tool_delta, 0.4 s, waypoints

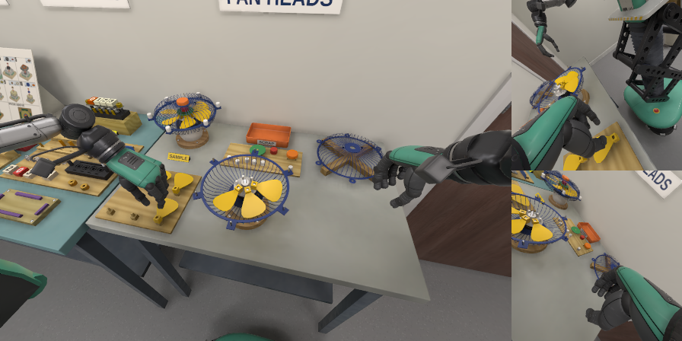R 259 339 266, 0 100 0, -21 0 98, 30, tips 15 24 125, 21 69 126, 4 70 126, -12 70 122, -27 72 109. L -253 418 302, -1 100 -6, -97 0 24, 11, tips 15 -28 125, 15 -66 125, 6 -44 74, -10 -40 66, -21 -39 59. Base. Head 13 42. Camera 512, -1 72 70, 100 1 0

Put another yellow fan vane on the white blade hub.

R500500500500500500499t500500500i500500500m500501499r500500499l500500500 L499507554499500497499t501500500i500500500m500500499r500500499l500500499 B500500500
